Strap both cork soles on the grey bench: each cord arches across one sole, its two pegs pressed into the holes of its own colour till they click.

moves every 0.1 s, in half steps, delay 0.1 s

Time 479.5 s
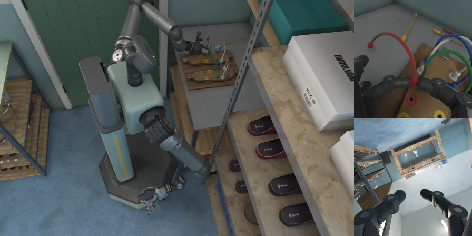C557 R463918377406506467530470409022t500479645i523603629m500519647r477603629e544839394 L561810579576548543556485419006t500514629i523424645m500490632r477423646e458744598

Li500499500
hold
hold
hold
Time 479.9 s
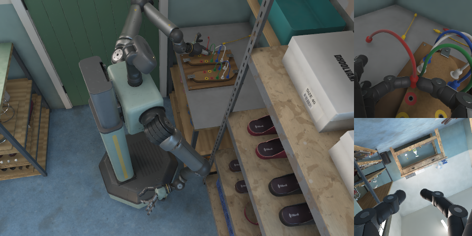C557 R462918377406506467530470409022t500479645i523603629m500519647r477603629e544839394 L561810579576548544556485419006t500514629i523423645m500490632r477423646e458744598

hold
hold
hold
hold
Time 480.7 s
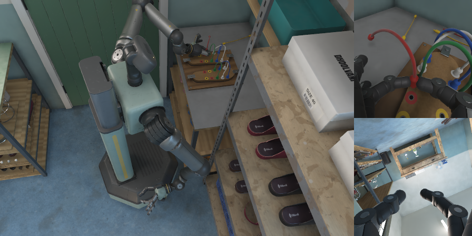C557 R462918377406506467530470409022t500479645i523603629m500519647r477603629e544839394 L560811578576544547556489418006t500514630i523423645m500490632r477423646e463743597

L490504492516498499500t500490494
L490504492516498499500e559482473
L490506492516498499500e572474461
L492504492514500497500e566476459
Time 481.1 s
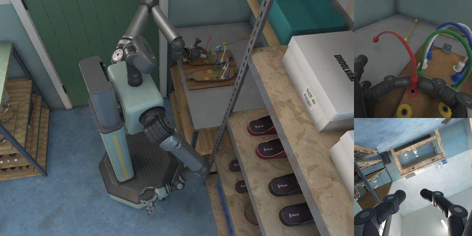C557 R463918377406506467530470409022t500479645i523603629m500519647r477603629e544839394 L558812577576538552557499418006t500514630i523423645m500490631r477423646e475739591

L496504496t500489493m500519485e543482470
L498508500t500490494m500518487e521490485
R498500500 L498508500e512500493
L498508500
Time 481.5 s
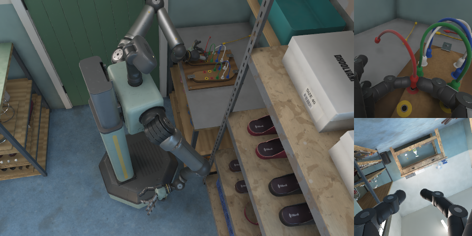C557 R462918377406506467530470409022t500479645i523603629m500519647r477603629e544839394 L558814576577535553556501417006t500514630i523423645m500490631r477423646e481737587

L498510498
L498512498t500488492i500499500m500521484r500499499
L498512500t500486491m500524481
L498508500t500484489m500526478
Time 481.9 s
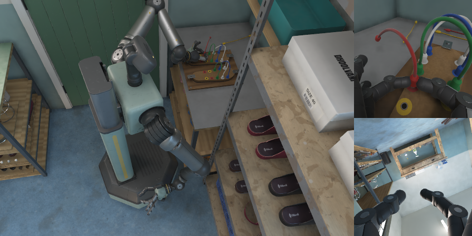C557 R462918377406506467530470409022t500479645i523603629m500519647r477603629e544839394 L558815576577535553556501417006t500514629i523422645m500490631r477423645e482738587

Lt500482487m500529475
Lt500480486m500531472
Lt500479485m500532470
hold
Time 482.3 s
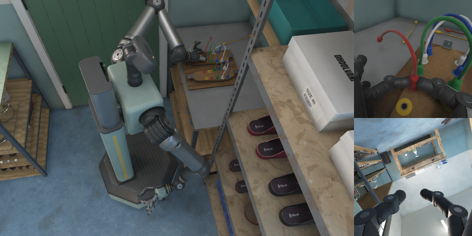C557 R462918377406506467530470409022t500479645i523603629m500519647r477603629e544839394 L558815576577535553556501417006t500514630i523422645m500490631r477422645e482738587

hold
hold
hold
hold
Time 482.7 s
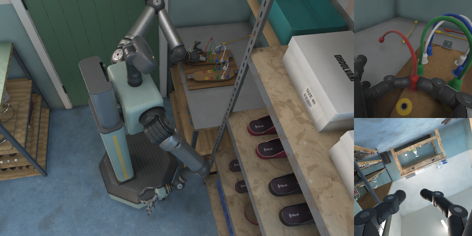C557 R462918377406506467530470409022t500479645i523603629m500519647r477603629e544839394 L558815576577535553556501417006t500514630i523422645m500490631r477422645e482738587

L498502500t500477481m500535464
L498498500t500481486m500530474
Lt500493496m500512493
Lt500501500m500500501
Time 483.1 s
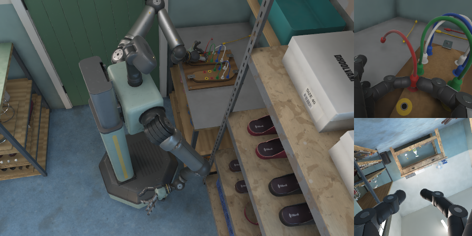C557 R462918377406506467530470409022t500479645i523603629m500519647r477603629e544839394 L558815576577535553556501417006t500514630i523422645m500490631r477422645e481738587

Lm500499500
L498498498t500501500
Lt500502500m500499500
Lt500504500i500498499m500497500r500498499
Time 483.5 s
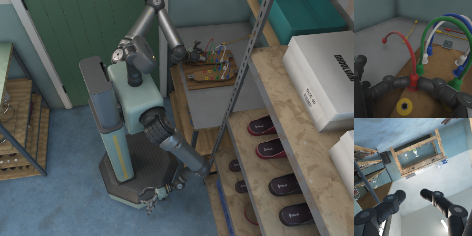C557 R462918377406506467530470409022t500479645i523603629m500519647r477603629e544839394 L558815576577535553556501417009t500515630i523422645m500488632r477422645e482737587

Lt500505500i500491495m500493499r500491496
Lt500503500i500486492r500487493
Li500483489m500497499r500483490
Lt500500499i500487491r500485490
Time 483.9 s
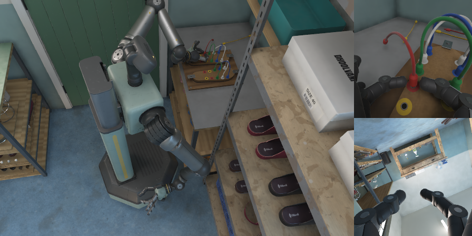C557 R462918377406506467530470409022t500479645i523603629m500519647r477603629e544839394 L558815576577535553556501417018t500519630i523412640m500483631r477413640e482737587

Li500489491r500488491
L498498500i500492494r500493494
L504492504r500496496
L510484508i500497498r500497498
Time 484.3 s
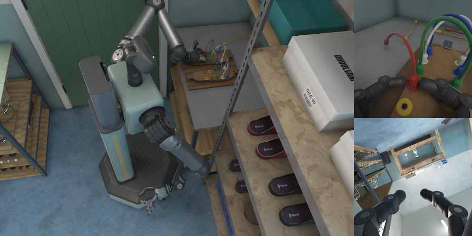C557 R462918377406506467530470409022t500479645i523603629m500519647r477603629e544839394 L558815576577535553556501417018t500518629i523399630m500483631r477400631e481738587

L508486506
L502494502
hold
Lt500499501m500502500
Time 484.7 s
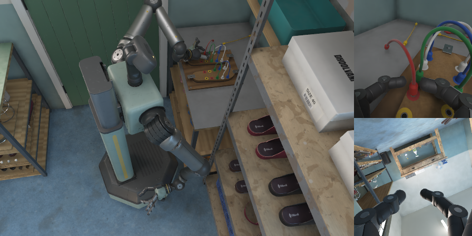C557 R462918377406506467530470409022t500479645i523603629m500519647r477603629e544839394 L560813578577535553557501418018t500518629i523397629m500483631r477397629e477737589

Lt500495501m500505500
Lt500495500m500505500
Lm500505500
Lt500501500m500505500
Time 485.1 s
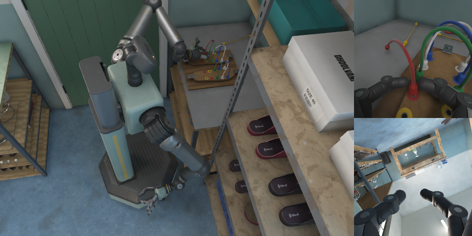C557 R462918377406506467530470409022t500479645i523603629m500519647r477603629e544839394 L560813578577535553557501418010t500515629i523397629m500487631r477397629e477737589

Lm500505500
Lt500497498m500507496
Lt500489493i500503503m500515489r500504503
Lt500487492i500507506m500517487r500508506
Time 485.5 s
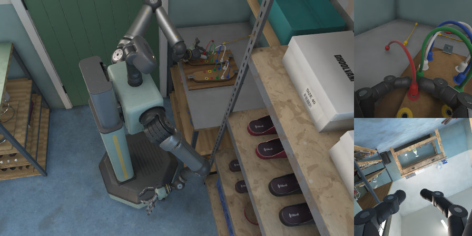C557 R462918377406506467530470409022t500479645i523603629m500519647r477603629e544839394 L559813578577535553557501418006t500515629i523398629m500491630r477398630e477737589

Lt500486492i500508506m500518488r500506505
Lt500486491i500507506m500521485r500506505
Lt500484490i500506505m500524482r500507505
Lt500482488i500507504m500527479
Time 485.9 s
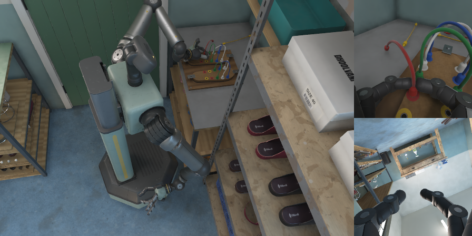C557 R462918377406506467530470409022t500479645i523603629m500519647r477603629e544839394 L560812578577535553557501418002t500512627i523406636m500492628r477406636e477737589

Lt500480486m500530475r500507504
Lt500478484i500503502m500532471r500507504
Lt500478483m500533470r500507504
L498506498r500507504
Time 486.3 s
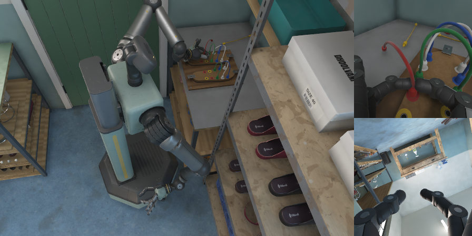C557 R462918377406506467530470409022t500479645i523603629m500519647r477603629e544839394 L560812578577535553557501418000t500510627i523414642m500493628r477414641e477737589

L498510498i500497498r500507504
L498516500
L498522500
L496528500
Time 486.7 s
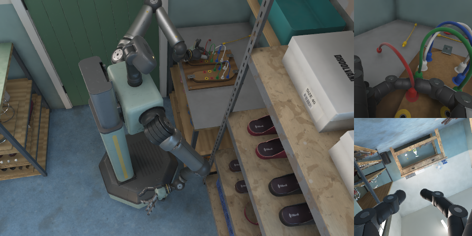C557 R462918377406507467530470409022t500479645i523603629m500519647r477603629e544839394 L560813578577534553557501417000t500510626i523414642m500492628r477420645e478738589

L496532500
L494526500t500479485m500533472
L494526500
hold
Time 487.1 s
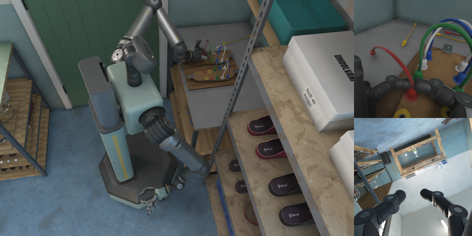C557 R462918377406507467530470409022t500479645i523603629m500519647r477603629e544839394 L561814577577534553556501417000t500509625i523414642m500493627r477421645e478739589

hold
hold
hold
L494514500t500481487i500496497m500532474r500499499
